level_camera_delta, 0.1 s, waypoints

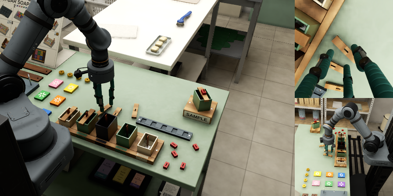R -160 801 936, 0 100 -1, -80 1 60, 47. Base. Camera 847, 2 63 77, 100 -3 0

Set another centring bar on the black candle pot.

R500507500501500499500 B500500500
